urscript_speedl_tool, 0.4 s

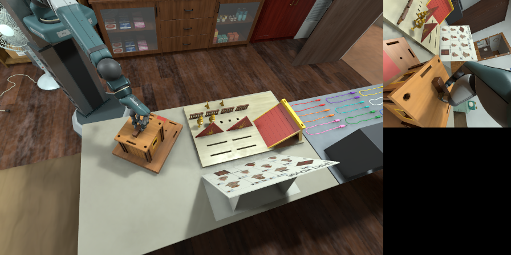R -163 604 382, -11 91 -39, 93 -4 -36, 5, tips 15 31 124, 16 58 126, 6 45 63. Base. Camera 1588, 7 84 54, 100 -8 0

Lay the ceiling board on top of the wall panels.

speedl(in_tool([0.007, 0.000, 0.016, -0.02, -0.01, 0.00]), a=5)
rq_move(255)
set_thumb([0.000, 0.000, 0.000])
set_index([0.000, 0.000, 0.000])
set_middle([0.000, 0.000, 0.000])
set_base([0.000, 0.000, 0.000])
